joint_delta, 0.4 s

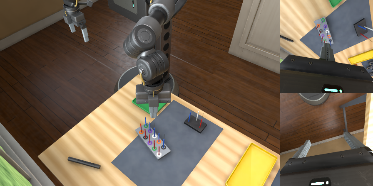R joints 135 -16 -121 77 -54 51 -172, 492 84 194, 0 0 -100, 0 100 0, 110. L joints -52 140 15 49 -66 47 140, 562 659 160, 8 9 -99, -73 68 0, 0. Torso joints 611. Camera 901 1006 812, -42 -52 -74, -73 68 -5

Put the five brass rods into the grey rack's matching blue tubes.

L498493510511504485508504
